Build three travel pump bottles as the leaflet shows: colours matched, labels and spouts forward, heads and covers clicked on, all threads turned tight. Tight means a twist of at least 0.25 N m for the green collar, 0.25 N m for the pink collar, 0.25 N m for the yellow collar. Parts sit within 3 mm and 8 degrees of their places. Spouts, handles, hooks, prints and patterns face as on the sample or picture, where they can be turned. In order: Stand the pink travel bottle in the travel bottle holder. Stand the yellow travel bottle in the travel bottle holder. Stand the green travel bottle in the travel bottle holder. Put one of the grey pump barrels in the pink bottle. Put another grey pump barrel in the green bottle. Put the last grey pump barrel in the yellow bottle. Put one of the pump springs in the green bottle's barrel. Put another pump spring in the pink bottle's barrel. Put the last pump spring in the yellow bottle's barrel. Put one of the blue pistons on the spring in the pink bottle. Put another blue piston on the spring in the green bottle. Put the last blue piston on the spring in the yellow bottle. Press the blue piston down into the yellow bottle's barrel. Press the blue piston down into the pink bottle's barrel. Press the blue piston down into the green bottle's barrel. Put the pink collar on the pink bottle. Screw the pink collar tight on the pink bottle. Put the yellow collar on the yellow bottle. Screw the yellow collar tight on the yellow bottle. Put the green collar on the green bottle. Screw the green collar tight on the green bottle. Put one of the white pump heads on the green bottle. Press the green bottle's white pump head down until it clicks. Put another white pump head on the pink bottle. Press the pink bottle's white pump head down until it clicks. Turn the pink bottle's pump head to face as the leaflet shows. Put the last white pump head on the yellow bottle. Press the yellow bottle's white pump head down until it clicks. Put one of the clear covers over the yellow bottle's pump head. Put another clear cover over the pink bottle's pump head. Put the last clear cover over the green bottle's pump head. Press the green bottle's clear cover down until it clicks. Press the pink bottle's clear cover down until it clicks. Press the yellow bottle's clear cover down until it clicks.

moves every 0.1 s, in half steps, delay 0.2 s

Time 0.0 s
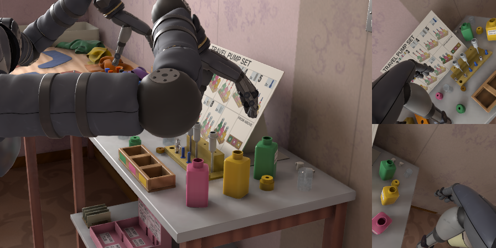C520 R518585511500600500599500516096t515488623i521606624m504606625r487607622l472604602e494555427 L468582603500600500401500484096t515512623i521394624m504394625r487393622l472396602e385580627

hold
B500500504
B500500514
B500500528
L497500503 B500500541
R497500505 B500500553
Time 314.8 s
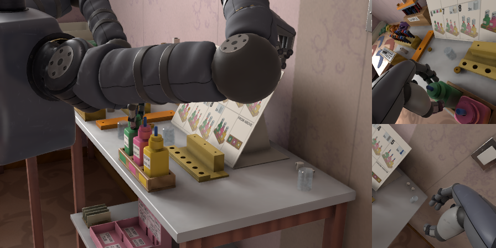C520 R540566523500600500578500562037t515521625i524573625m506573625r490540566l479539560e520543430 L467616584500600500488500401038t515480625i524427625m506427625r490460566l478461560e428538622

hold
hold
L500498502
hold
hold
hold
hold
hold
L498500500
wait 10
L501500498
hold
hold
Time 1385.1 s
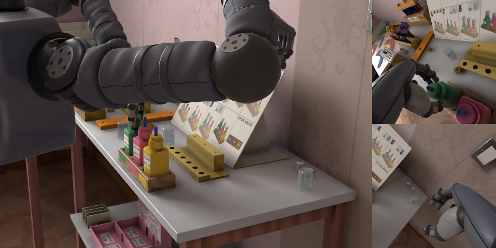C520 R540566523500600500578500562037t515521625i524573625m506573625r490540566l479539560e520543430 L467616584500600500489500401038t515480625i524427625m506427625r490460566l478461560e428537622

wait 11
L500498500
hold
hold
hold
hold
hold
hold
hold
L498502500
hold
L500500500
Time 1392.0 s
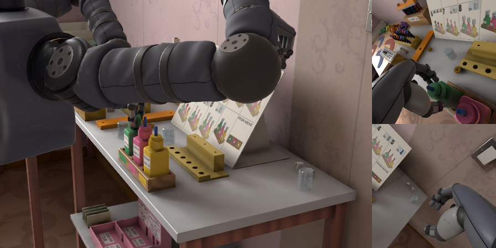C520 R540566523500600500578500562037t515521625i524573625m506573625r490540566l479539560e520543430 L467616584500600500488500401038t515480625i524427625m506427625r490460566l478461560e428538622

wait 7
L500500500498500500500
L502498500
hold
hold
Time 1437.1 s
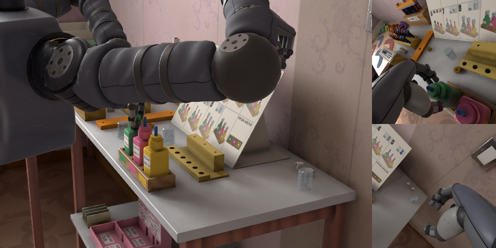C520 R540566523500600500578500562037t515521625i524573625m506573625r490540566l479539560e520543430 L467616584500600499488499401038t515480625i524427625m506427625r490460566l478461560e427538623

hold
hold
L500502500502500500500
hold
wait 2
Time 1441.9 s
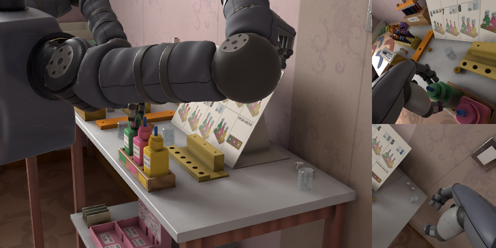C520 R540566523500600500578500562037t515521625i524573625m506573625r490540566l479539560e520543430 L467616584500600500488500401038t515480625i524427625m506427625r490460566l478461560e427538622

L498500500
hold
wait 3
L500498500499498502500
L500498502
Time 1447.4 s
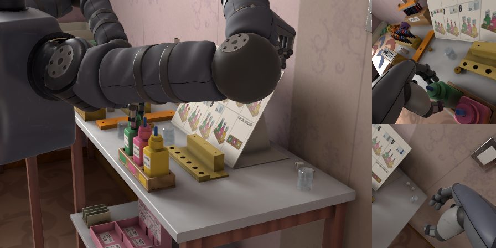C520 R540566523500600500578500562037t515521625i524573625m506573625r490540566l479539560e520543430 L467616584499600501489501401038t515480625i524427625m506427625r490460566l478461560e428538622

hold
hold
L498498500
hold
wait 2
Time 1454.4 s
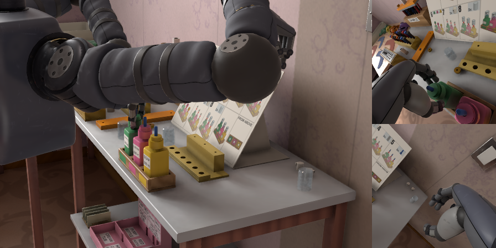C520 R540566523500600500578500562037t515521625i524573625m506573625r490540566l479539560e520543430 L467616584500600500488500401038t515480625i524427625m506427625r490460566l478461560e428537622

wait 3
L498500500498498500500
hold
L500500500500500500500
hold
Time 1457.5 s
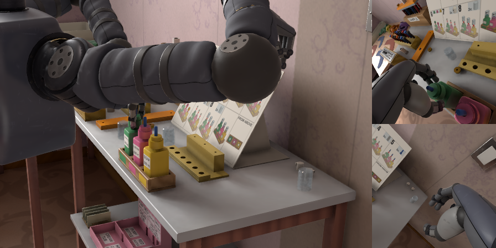C520 R540566523500600500578500562037t515521625i524573625m506573625r490540566l479539560e520543430 L467616584500600500488500401038t515480625i524427625m506427625r490460566l478461560e428537622

hold
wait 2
L500500500499498502500
hold
hold
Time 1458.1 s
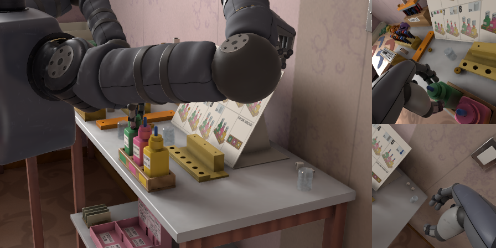C520 R540566523500600500578500562037t515521625i524573625m506573625r490540566l479539560e520543430 L467616584501600501488501401038t515480625i524427625m506427625r490460566l478461560e428537622

L500498500
hold
L500500500
hold
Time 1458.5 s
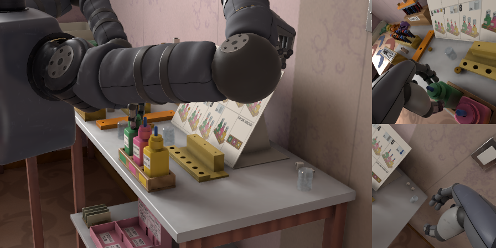C520 R540566523500600500578500562037t515521625i524573625m506573625r490540566l479539560e520543430 L467616584500600500489500401038t515480625i524427625m506427625r490460566l478461560e428537622

hold
hold
hold
L500500500500502500500
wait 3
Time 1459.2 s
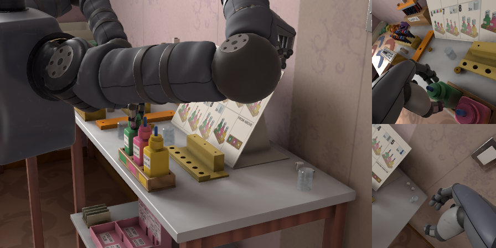C520 R540566523500600500578500562037t515521625i524573625m506573625r490540566l479539560e520543430 L467616584500600500488500401038t515480625i524427625m506427625r490460566l478461560e428537622

hold
L498500500500500498500
hold
hold
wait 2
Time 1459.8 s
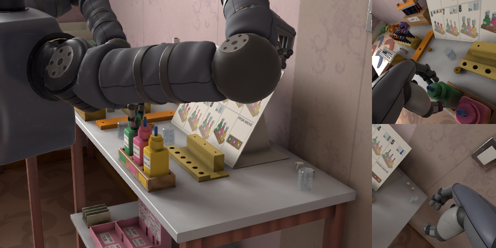C520 R540566523500600500578500562037t515521625i524573625m506573625r490540566l479539560e520543430 L467616584501600500488500401038t515480625i524427625m506427625r490460566l478461560e427537622

hold
hold
L500500500500500502500
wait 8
L500498498
hold
hold
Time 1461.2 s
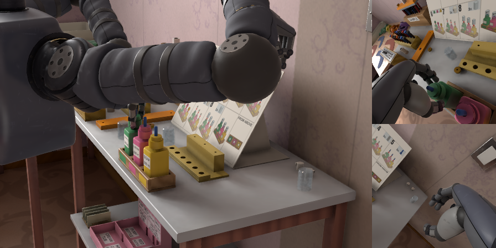C520 R540566523500600500578500562037t515521625i524573625m506573625r490540566l479539560e520543430 L467616584500600500488500401038t515480625i524427625m506427625r490460566l478461560e428537622

L500500500500498498500
hold
L500500500500500500500
hold
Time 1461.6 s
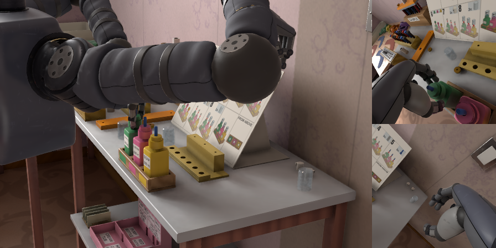C520 R540566523500600500578500562037t515521625i524573625m506573625r490540566l479539560e520543430 L467616584500600500489500401038t515480625i524427625m506427625r490460566l478461560e428537622

hold
hold
hold
L500500502
L500500502500502500500
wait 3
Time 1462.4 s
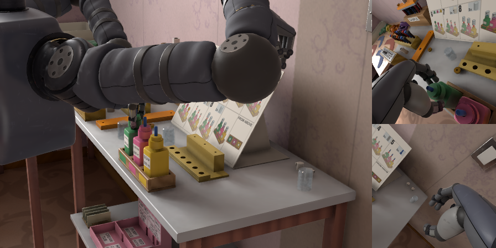C520 R540566523500600500578500562037t515521625i524573625m506573625r490540566l479539560e521543430 L467616584500600500488500401038t515480625i524427625m506427625r490460566l478461560e428537622

hold
L498502500
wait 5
L500498500500498502500
hold
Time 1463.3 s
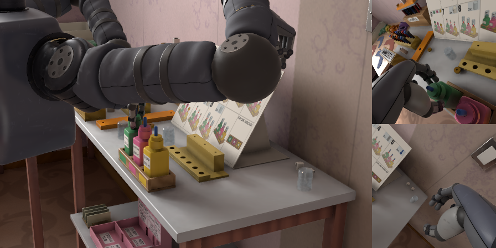C520 R540566523500600500578500562037t515521625i524573625m506573625r490540566l479539560e520543430 L467616584500600500488500401038t515480625i524427625m506427625r490460566l478461560e428538622

hold
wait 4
L498500499500500498500
hold
L500500500
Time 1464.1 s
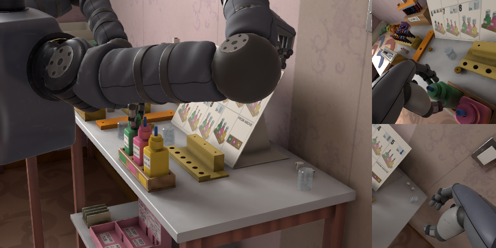C520 R540566523500600500578500562037t515521625i524573625m506573625r490540566l479539560e520543430 L467616584499600500489500401038t515480625i524427625m506427625r490460566l478461560e428537622

hold
hold
hold
hold
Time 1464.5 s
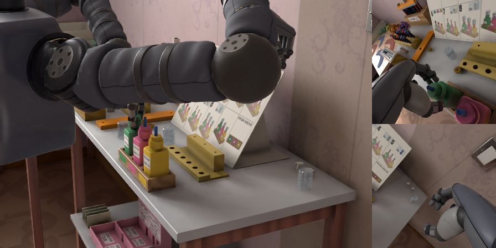C520 R540566523500600500578500562037t515521625i524573625m506573625r490540566l479539560e520543430 L467616584500600500489500401038t515480625i524427625m506427625r490460566l478461560e428538622

L500500500500502500500
hold
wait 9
L500500502500498500500
hold
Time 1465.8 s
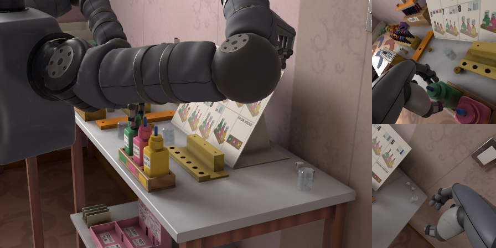C520 R540566523500600500578500562037t515521625i524573625m506573625r490540566l479539560e520543430 L467616584500600500488500401038t515480625i524427625m506427625r490460566l478461560e428537622

hold
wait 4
L498498499502502500500
hold
L500500498500500500500
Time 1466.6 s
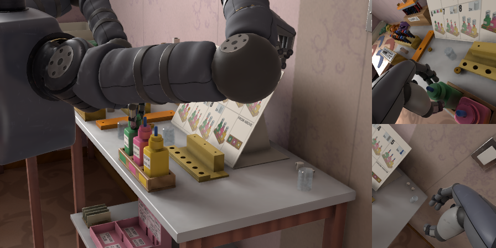C520 R540566523500600500578500562037t515521625i524573625m506573625r490540566l479539560e521543430 L467616584500600500489500401038t515480625i524427625m506427625r490460566l478461560e428538622

hold
hold
hold
hold
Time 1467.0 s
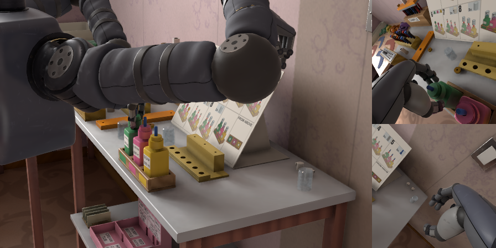C520 R540566523500600500578500562037t515521625i524573625m506573625r490540566l479539560e520543430 L467616584500600500488500401038t515480625i524427625m506427625r490460566l478461560e428537622

hold
L500500502
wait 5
L498500500498500500500
hold
hold
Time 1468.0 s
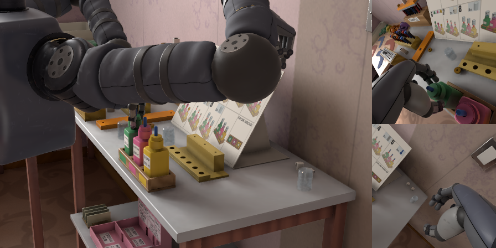C520 R540566523500600500578500562037t515521625i524573625m506573625r490540566l479539560e520543430 L467616584500600500488500401038t515480625i524427625m506427625r490460566l478461560e428537622

hold
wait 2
L500500498
L501500498502498500500
hold
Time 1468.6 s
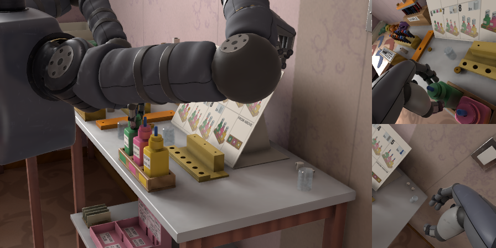C520 R540566523500600500578500562037t515521625i524573625m506573625r490540566l479539560e521543430 L467616584500600499488499401038t515480625i524427625m506427625r490460566l478461560e427538622

L500500500
hold
hold
hold
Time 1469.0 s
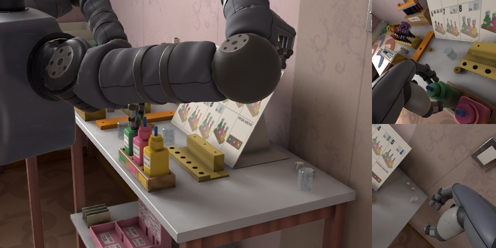C520 R540566523500600500578500562037t515521625i524573625m506573625r490540566l479539560e520543430 L467616584500600500489500401038t515480625i524427625m506427625r490460566l478461560e428538622

hold
hold
hold
L499500502498502500500
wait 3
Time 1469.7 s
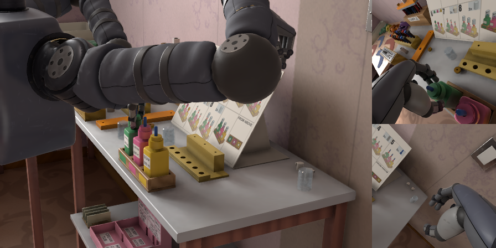C520 R540566523500600500578500562037t515521625i524573625m506573625r490540566l479539560e521543430 L467616584500600500489500401038t515480625i524427625m506427625r490460566l478461560e428538622

hold
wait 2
L500498498502500500500
hold
hold
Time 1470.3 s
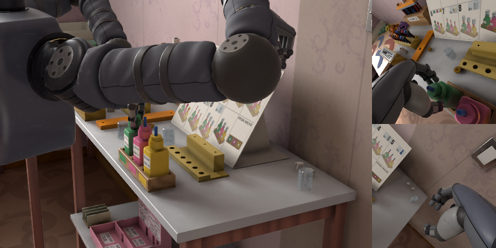C520 R540566523500600500578500562037t515521625i524573625m506573625r490540566l479539560e520543430 L467616584500600500488500401038t515480625i524427625m506427625r490460566l478461560e427538622

hold
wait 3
L500500502
hold
hold
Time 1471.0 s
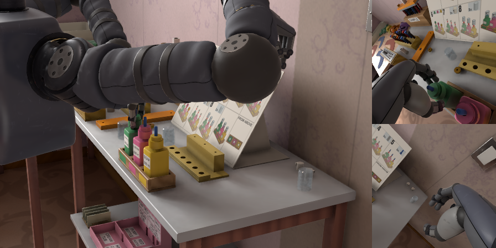C520 R540566523500600500578500562037t515521625i524573625m506573625r490540566l479539560e520543430 L467616584500600500488500401038t515480625i524427625m506427625r490460566l478461560e428537622

L500502500
hold
hold
hold
hold
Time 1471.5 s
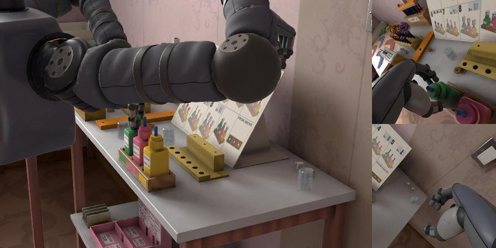C520 R540566523500600500578500562037t515521625i524573625m506573625r490540566l479539560e520543430 L467616584500600500488500401038t515480625i524427625m506427625r490460566l478461560e428538622

L500498500
L500498498498498500500
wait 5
L498500500502502500500
hold
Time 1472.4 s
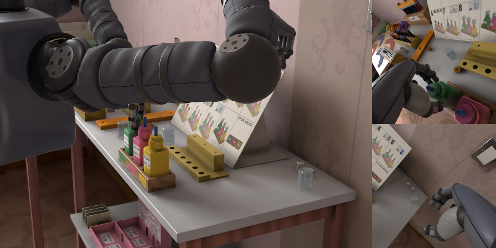C520 R540566523500600500578500562037t515521625i524573625m506573625r490540566l479539560e520543430 L467616584500600500489499401038t515480625i524427625m506427625r490460566l478461560e428538622

hold
L500500502
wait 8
L500500498
L500500498498500500500
hold
hold
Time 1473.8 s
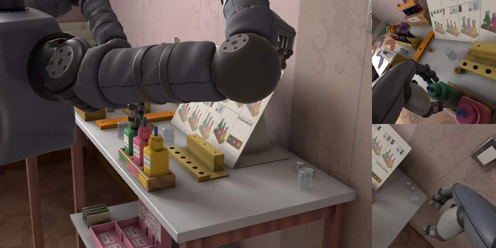C520 R540566523500600500578500562037t515521625i524573625m506573625r490540566l479539560e520543430 L467616584500600500488500401038t515480625i524427625m506427625r490460566l478461560e428538622

hold
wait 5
L500500500501500498500
L500500502
hold
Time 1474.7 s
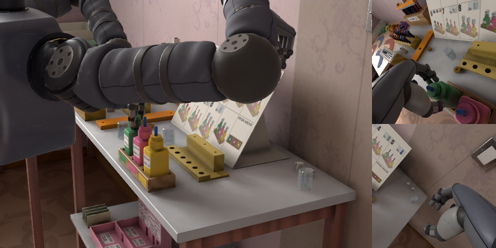C520 R540566523500600500578500562037t515521625i524573625m506573625r490540566l479539560e520543430 L467616584500600499488499401038t515480625i524427625m506427625r490460566l478461560e428538622

hold
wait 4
L498500499500498502500
hold
hold
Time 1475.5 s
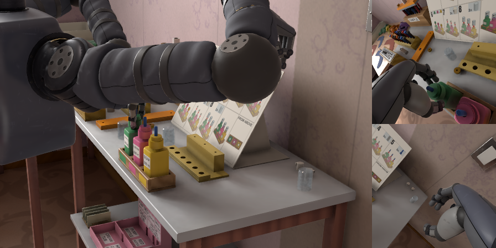C520 R540566523500600500578500562037t515521625i524573625m506573625r490540566l479539560e520543430 L467616584501600500488500401038t515480625i524427625m506427625r490460566l478461560e427538622

hold
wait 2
L500498500500502500500
L502498500
hold
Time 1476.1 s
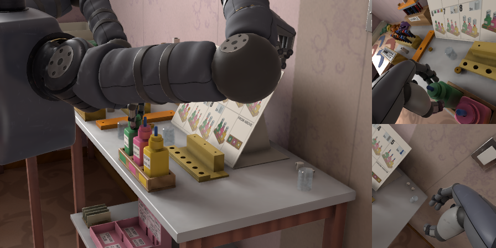C520 R540566523500600500578500562037t515521625i524573625m506573625r490540566l479539560e520543430 L467616584500600500489500401038t515480625i524427625m506427625r490460566l478461560e428538622

hold
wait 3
L498502500
L499502502498500499500
hold
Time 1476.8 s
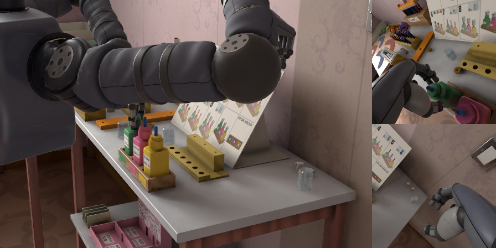C520 R540566523500600500578500562037t515521625i524573625m506573625r490540566l479539560e520543430 L467616584500600500488500401038t515480625i524427625m506427625r490460566l478461560e428538622

hold
hold
hold
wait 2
L500500498500500502500
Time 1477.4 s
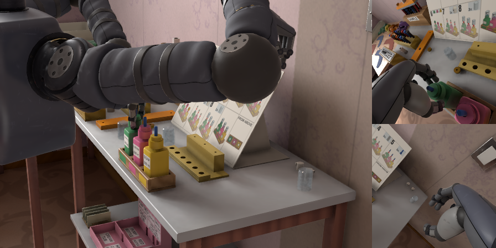C520 R540566523500600500578500562037t515521625i524573625m506573625r490540566l479539560e520543430 L467616584501600499488499401038t515480625i524427625m506427625r490460566l478461560e427538623

L500498498502500501500
L500498498
hold
hold
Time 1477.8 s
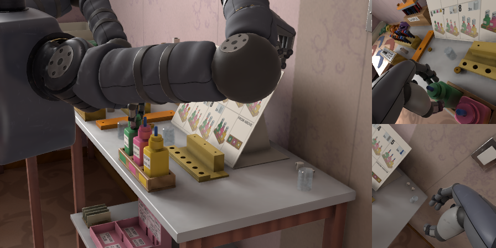C520 R540566523500600500578500562037t515521625i524573625m506573625r490540566l479539560e520543430 L467616584500600500488500401038t515480625i524427625m506427625r490460566l478461560e428538622

hold
hold
hold
hold
L500500502
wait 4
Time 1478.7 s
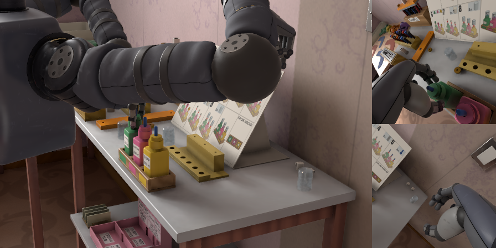C520 R540566523500600500578500562037t515521625i524573625m506573625r490540566l479539560e520543430 L467616584500600500488500401038t515480625i524427625m506427625r490460566l478461560e428538622

hold
L498500500498500500500
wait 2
L500502498
hold
L500500500
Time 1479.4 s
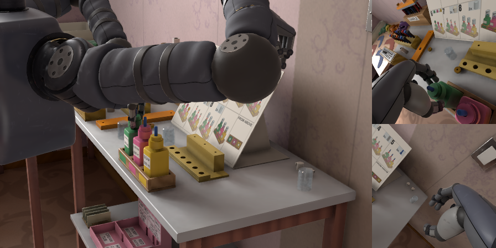C520 R540566523500600500578500562037t515521625i524573625m506573625r490540566l479539560e520543430 L467616584500600499488499401038t515480625i524427625m506427625r490460566l478461560e427538622

hold
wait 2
L500498500
L502498500501500498500
hold
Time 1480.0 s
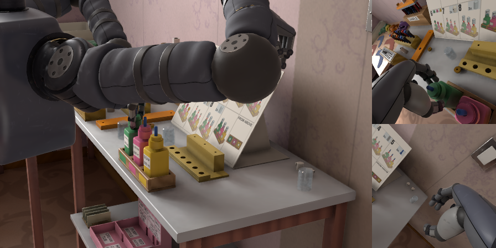C520 R540566523500600500578500562037t515521625i524573625m506573625r490540566l479539560e521543430 L467616584500600499488499401038t515480625i524427625m506427625r490460566l478461560e427538622

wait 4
L498500500
L498500500500500502500
hold
hold
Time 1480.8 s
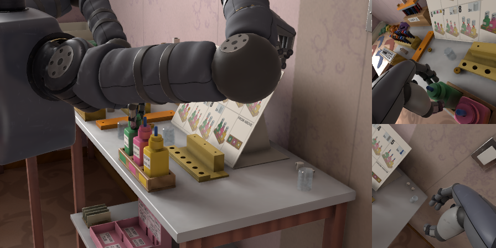C520 R540566523500600500578500562037t515521625i524573625m506573625r490540566l479539560e520543430 L467616584501600500488500401038t515480625i524427625m506427625r490460566l478461560e428538622

hold
hold
hold
L500500500498500500500
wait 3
